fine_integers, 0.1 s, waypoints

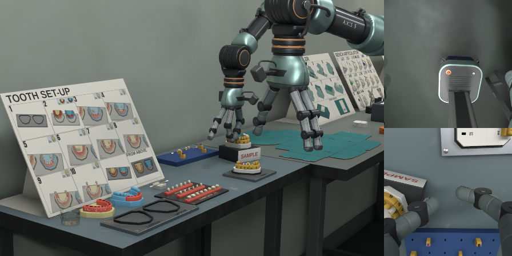R 214 -467 909, 2 2 -100, 93 38 2, 61, tips 0 -19 145, 12 17 145, -12 102 129. L 572 144 1061, 0 0 -100, 0 -100 0, 126, tips 0 75 145, 12 -74 147, -12 -74 147. Base. Camera 1363 995 1293, -56 -81 -19, -83 56 2
21369,-46692,90915,17510,26029,362,6103,0,-1882,14532,1152,1657,14517,-1152,10204,12923,57240,14399,106066,-31401,-9,31,12610,0,7515,14544,1151,-7409,14653,-1152,-7409,14653,0,0,0

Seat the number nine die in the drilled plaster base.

21563,-50653,90917,24501,19529,221,5963,0,-1843,14535,1151,1573,14457,-1152,10198,12930,57249,14466,106049,-31411,-9,17,12610,0,7516,14543,1151,-7410,14652,-1152,-7410,14652,-27,-1,1
